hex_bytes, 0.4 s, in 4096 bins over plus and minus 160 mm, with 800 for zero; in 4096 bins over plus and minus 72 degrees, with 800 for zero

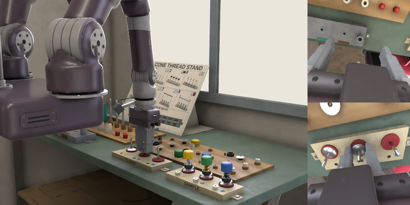R -30 343 1174, -1 100 0, 65 0 -76, 28. L -233 195 1446, 0 100 0, 65 0 -76, 94. Base. Camera 385, 0 17 99, 100 1 0

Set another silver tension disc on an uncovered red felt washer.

7FF7FB8587FE7F880093E800800800800800800000800800800
